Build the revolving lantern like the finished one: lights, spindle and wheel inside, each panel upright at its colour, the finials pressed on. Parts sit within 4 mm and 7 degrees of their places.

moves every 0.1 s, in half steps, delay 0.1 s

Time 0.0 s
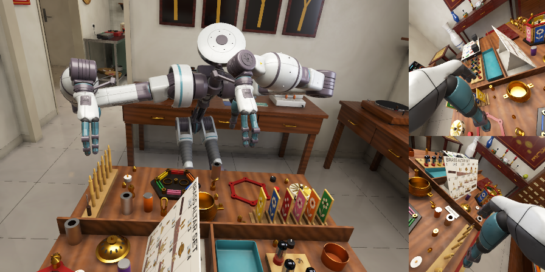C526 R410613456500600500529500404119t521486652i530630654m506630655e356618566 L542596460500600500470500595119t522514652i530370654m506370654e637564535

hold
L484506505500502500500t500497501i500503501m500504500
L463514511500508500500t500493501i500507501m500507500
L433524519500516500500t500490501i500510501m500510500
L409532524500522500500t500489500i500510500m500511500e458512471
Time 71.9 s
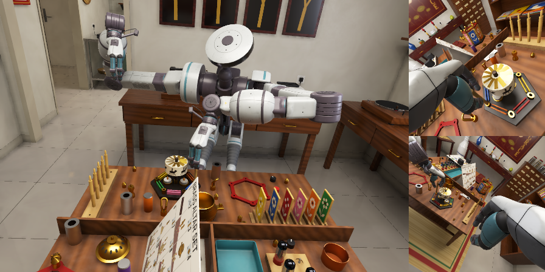C526 R405578557500600500513500401024t521535653i530580655m506581654e371608651 L504646485497600497525504597026t522465653i530420654m506417654e625575488

L500454500m500502501
L500422500e507454514
L500406500m500502500e509448515
L480410501500506500500e495454510
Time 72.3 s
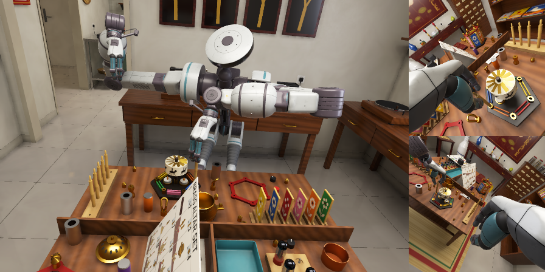C526 R405579557500600500513500401024t521535653i530580655m506581654e371609651 L504632485497600497525504597024t521464653i530420655m506419655e627568490

L454432499502512500500e470464502
L418462499502522498500e437480490
L382480498500530498500e411492482
L362496501500538498500e398504479
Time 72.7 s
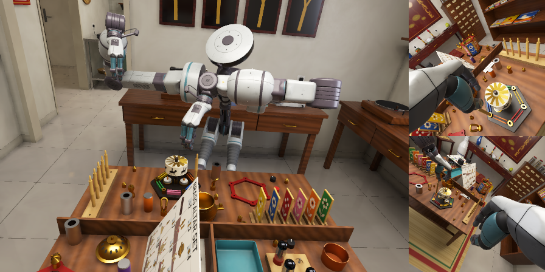C526 R405578558500600500513500401024t521535653i530580655m506581654e371608651 L489622484497600498539503592024t521464653i530420655m506420654e615562488

L356500502500544500500e397510483
L356500502500548500500e399520485
L356500500500552502500e399526489
L356502500500552502500e397530493
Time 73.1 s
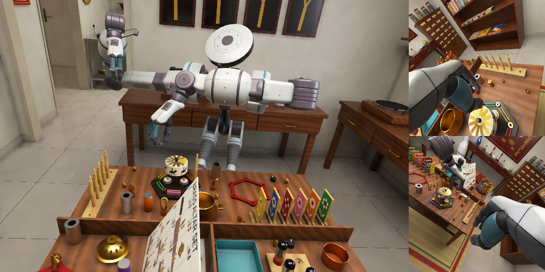C526 R405578558500600500513500401024t521535653i530580655m506581654e371608651 L460622484499600499566501575024t521464653i530420655m506420654e593565485

L356504500500552502500e392530499
L354504500500550500500e386536504
L354500500500546502500e378538510
L364504499500540502500e379536518
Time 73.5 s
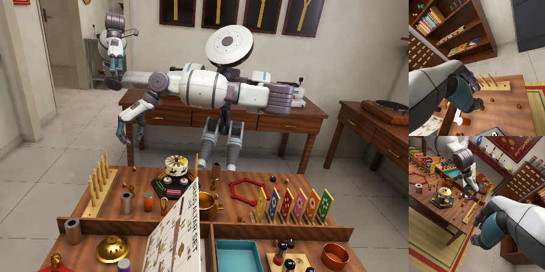C526 R405578557500600500513500401024t521535653i530580655m506581654e371608651 L430621483500600500588500547024t521464653i530420655m506420654e569571486

L378520500500532502500e387544522
L408532500498524502500e419544517
L446550500498514502500e453542509
L478544497498506502500e484532501
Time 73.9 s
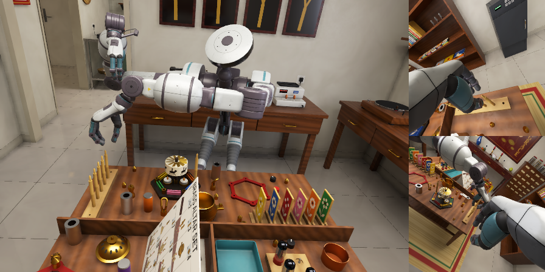C526 R405579558500600500513500401024t521535653i530580655m506581654e371609651 L411628483501600500595499531024t521464653i530420655m506420654e551579489

Le496510500
hold
L500498500500500502500
hold
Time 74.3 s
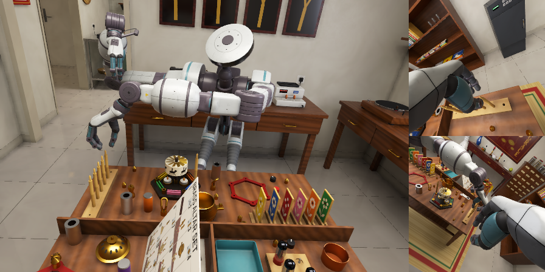C526 R405578558500600500513500401024t521535653i530580655m506581654e371608651 L410630483500600500595500530024t521464653i530420655m506420654e550581489

hold
L500500500
hold
hold
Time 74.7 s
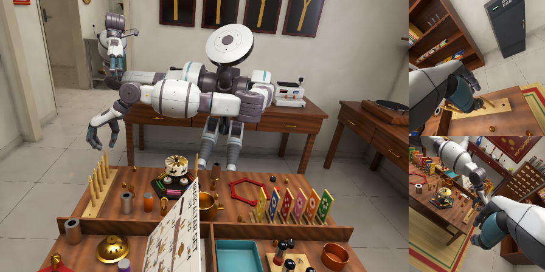C526 R405578557500600500513500401024t521535653i530580655m506581654e371608651 L410630483500600500595500530024t521464653i530420655m506420654e551581489

L498512502
L498534502
L500558502498500500500
L500574500e498530496
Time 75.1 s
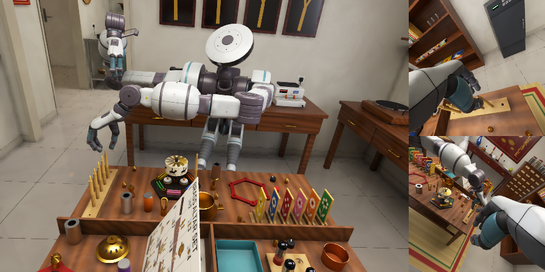C526 R405578558500600500513500401024t521535653i530580655m506581654e371608651 L410636484499600500595501530024t521464653i530420655m506420654e550584488

L500572500
L500558500
L502536500
hold
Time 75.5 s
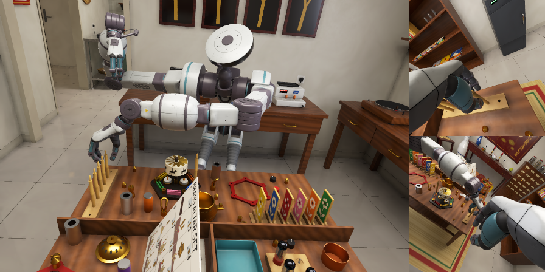C526 R405578557500600500513500401024t521535653i530580655m506581654e371608651 L410649483500600499595501530024t521464653i530420655m506420654e551590488

hold
hold
Lt500498500i500501500m500501500
Lt500495500i501505499m500505498
Lt500494500
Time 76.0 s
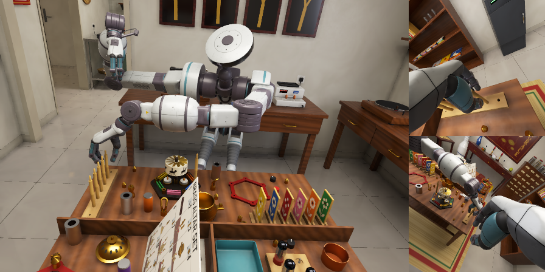C526 R405578558500600500513500401024t521535653i530580655m506581654e371608651 L410649483499600499595501530022t521463653i530421655m506420654e551590488

Lt500494500i500505499m500505499
Lt501493499i500505499m500504499
Lt501493499m500504499
Lt501492499i500505499m500504499
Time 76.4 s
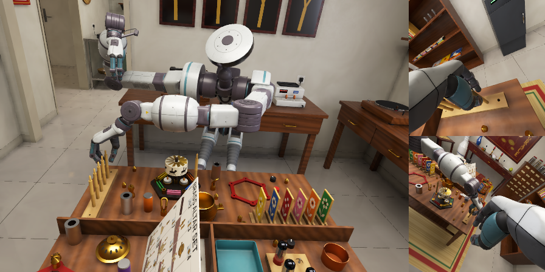C526 R405578558500600500513500401024t521535653i530580655m506581654e371608651 L410649483499600499595501530008t522455653i530427653m506426652e551590488

Lt501493499i500504499m500504499
Lt501491498i499505499m500504499
Lt500491497i499506498m500505498
Lt500490497
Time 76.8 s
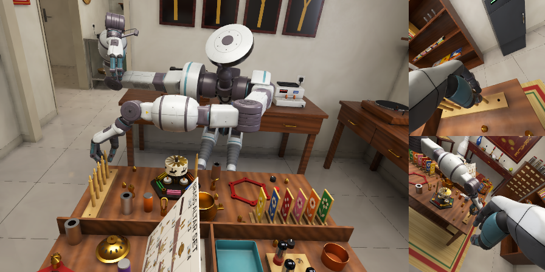C526 R405578558500600500513500401024t521535653i530580655m506581654e371608651 L410649483499600499595501530001t523451653i530431653m506428652e551590488

Lt499489496m501505497
Li500505498m501504498
L500498500
L498482500
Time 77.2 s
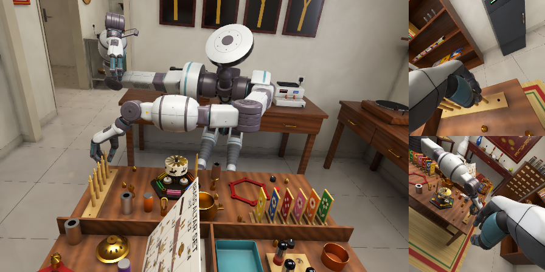C526 R405578557500600500513500401024t521535653i530580655m506581654e371608651 L410649483499600499595501530000t523450653i530432653m506428652e551590488

L500460500
L502432502500502500500e500464502
L506410502500506498500e504454504
L514388503500510498500e512448503
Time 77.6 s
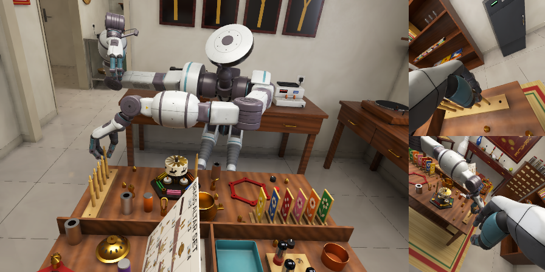C526 R405579557500600500513500401024t521535653i530580655m506581654e371609651 L410639484500600499596501529000t523450652i530432652m506428652e551584488

L526374502500512500500e524444500
L548378505502514500500e544444495
L567386510502516500500
L589402514502518500500
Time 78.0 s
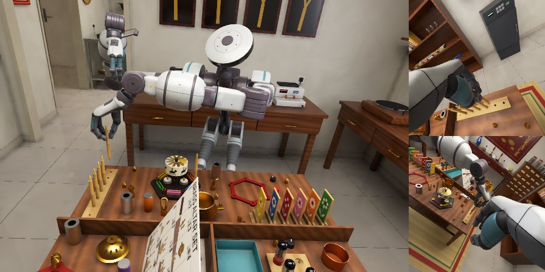C526 R405578558500600500513500401024t521535653i530580655m506581654e371608651 L417615485500600499598500520000t523449652i530432652m506428652e559573488

L607422515502518500500
L621446516502518498500e607488481
L629466517502520498500e611498483
L632484519502520498500e615512484
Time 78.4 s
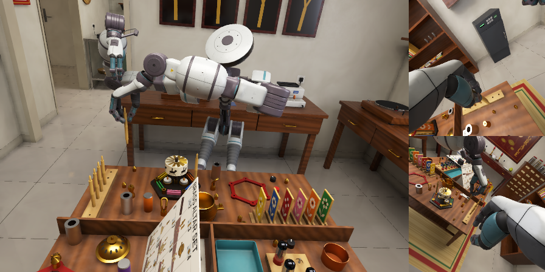C526 R405579557500600500513500401024t521535653i530580655m506581654e371609651 L439600489499600499600501508000t523449652i530432652m506428652e580570484

L636498521502520498500e619524488
L636512521502520498500e620530494
L634526519502520498500e618542498
L625544518502520498500e612552503
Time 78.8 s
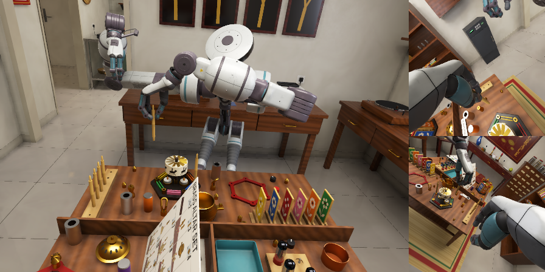C526 R405578558500600500513500401024t521535653i530580655m506581654e371609651 L466600494499600499600501494000t523449652i530432652m506428652e605576483

L617566518504520496500e605560507
L601586515504518496500e597562512
L581602513502514498500
L553614510502512498500
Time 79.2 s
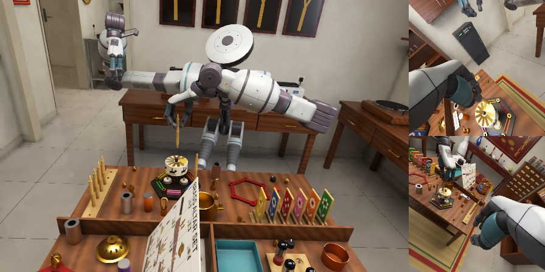C526 R405578557500600500513500401024t521535653i530580655m506581654e371608651 L488613497499600499598500481000t523449652i530432652m506428652e625589486

L528606504502510498500e530564506
L512584501502506498500e514546503
L506560502e510530503
L502530502500502500500e504514502
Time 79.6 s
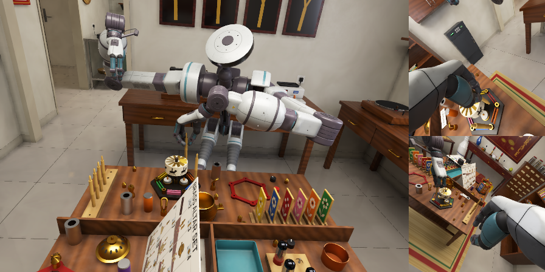C526 R405579557500600500513500401024t521535653i530580655m506581654e371609651 L494633498500600500597500475000t523449652i530432652m506428652e630600487

hold
L500502500
hold
hold
L505508508
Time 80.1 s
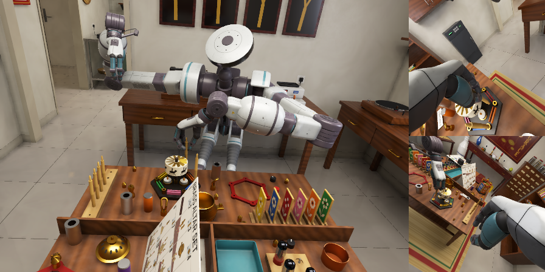C526 R405578557500600500513500401024t521535653i530580655m506581654e371609651 L494635499500600500597500475000t523449652i530432652m506428652e630600487

L507516516502500502500
L509522519
L509520517502500502500
L505512512500500502500
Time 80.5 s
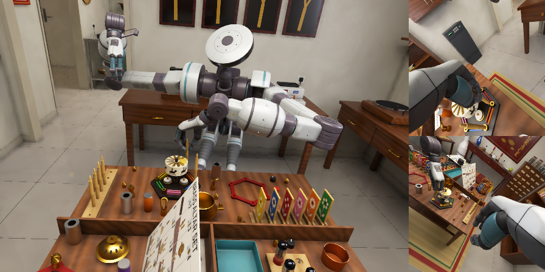C526 R405578557500600500513500401024t521535653i530580655m506581654e371609651 L495638502499600501597501475000t523449652i530432652m506428652e632603488

hold
L500500500
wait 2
L500502500
L502506500500500502500
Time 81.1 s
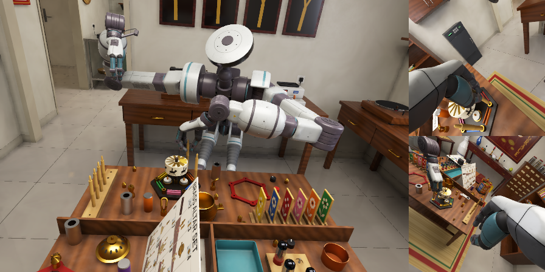C526 R405578557500600500513500401024t521535653i530580655m506581654e371608651 L496640503498600501597502475000t523449652i530432652m506428652e633603488

L502510500
L502510500
L500510500
L500512500
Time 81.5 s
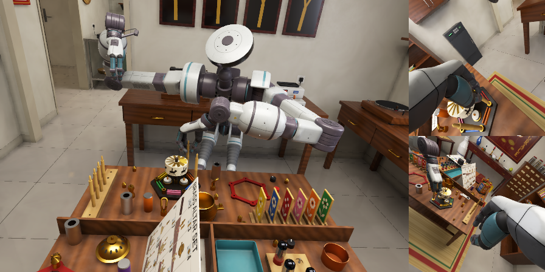C526 R405578557500600500513500401024t521535653i530580655m506581654e371608651 L496641503497600501597503475000t523449652i530432652m506428652e634605489

L500512500
L500512500
L500512500
L500512500
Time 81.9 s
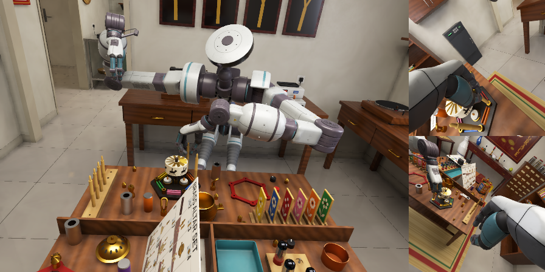C526 R405578557500600500513500401024t521535653i530580655m506581654e371608651 L496644502497600501597503475000t523449652i530432652m506428652e634607489

L500512500
L500512500
L500510500
hold
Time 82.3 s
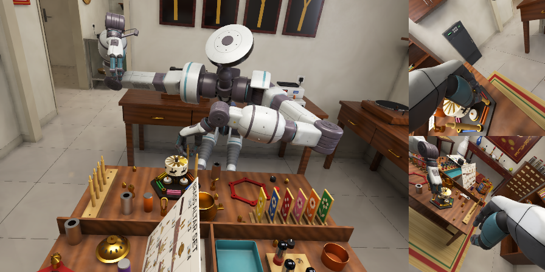C526 R405578558500600500513500401024t521535653i530580655m506581654e371608651 L496646502497600501597503475000t523449652i530432652m506428652e634608489

L500500500
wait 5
L498500500t500494498i500503499m500503499
L496498502t500499500i500501500m500501500
L496498502t500501500i500499500m500499500
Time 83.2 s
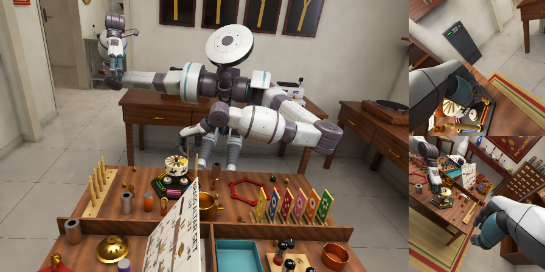C526 R405578558500600500513500401024t521535653i530580655m506581654e371608651 L496646503497600501597503475000t523450652i531432652m506428652e633608489

L496498502
Lt500501500i500499500m500499500
Li500498500m500499500
Lt500503500i500495500m500496500
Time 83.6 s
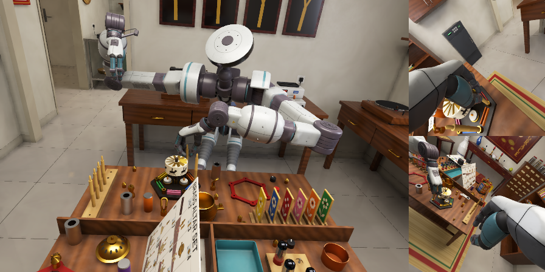C526 R405578557500600500513500401024t521535653i530580655m506581654e371608651 L495646503498600501597503475003t523452653i531431653m506426653e633608489

Lt499512500i500489501m500490501
Lt499513500i499489502
Lt499509500i499494501m500495501
Li500499501m500500501
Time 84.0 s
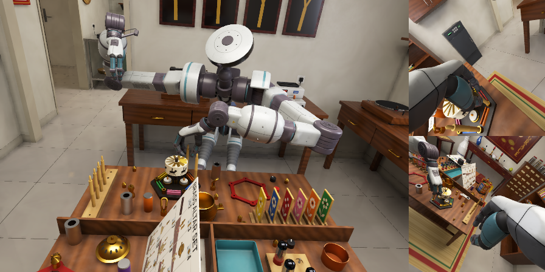C526 R405578558500600500513500401024t521535653i530580655m506581654e371608651 L495646503497600501597503475025t522463653i530420654m505417654e633608489

L500490500
L500464500m500502500
L500434500m500503500
L498412500m500502500e492452495
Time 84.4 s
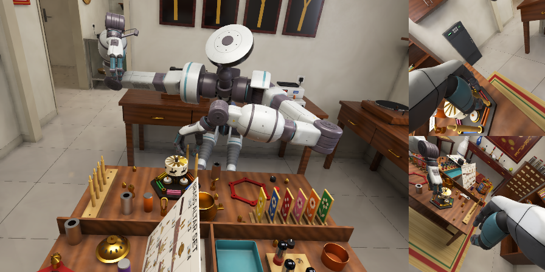C526 R405578557500600500513500401024t521535653i530580655m506581654e371608651 L495641503497600501597503475025t521464653i530420655m506418654e632605488

L490408497500498500500e484446493
L469424490500496500500
L441450480502490498500
L406476466502484498500
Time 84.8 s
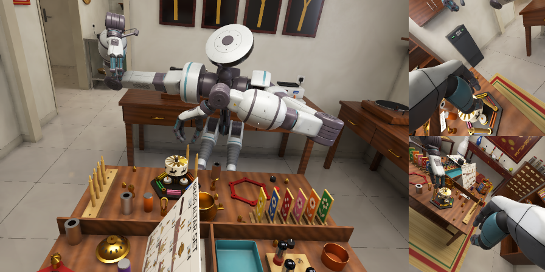C526 R405578558500600500513500401024t521535653i530580655m506581654e371608651 L491624502497600501597503477025t521465653i530420655m506420654e625595486

L379488458500480500500e392472477
L367498457498476500500e383470482
L367500457498474500500e379472488
L367500455498472500500e377474494
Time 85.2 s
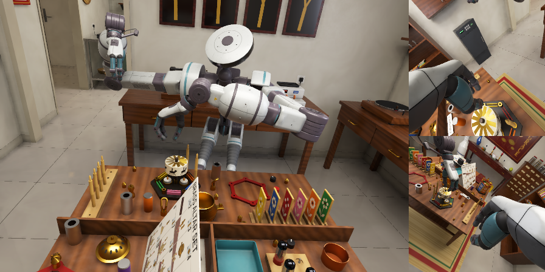C526 R405578557500600500513500401024t521535653i530580655m506581654e371608651 L468622493499600502600501491025t521465653i530420655m506420654e602590481

L367502455498470500500e382472502
L367502455496470500500e378474508
L365500455496472500500e375478514
L367506455498474500500e371486521
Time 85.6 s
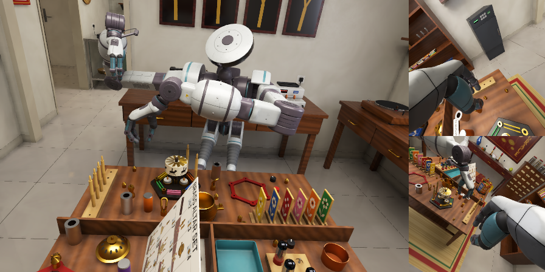C526 R405578557500600500513500401024t521535653i530580655m506581654e371609651 L441622483500600501599500511025t521465653i530420655m506420654e576585482

L371506455496476502500e380484528
L383512460496480502500e388494532
L408528468496484502500e412504528
L443546480498490502500e445522516
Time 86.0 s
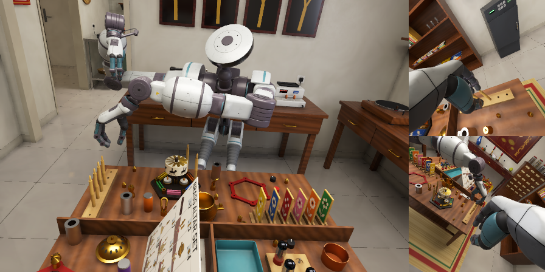C526 R405578558500600500513500401024t521535653i530580655m506581654e371608651 L416624474501600501597499526025t521465653i530420655m506420654e553584488

L471544488496494502500e478518507
L492530495e494516500
Le504502500
hold
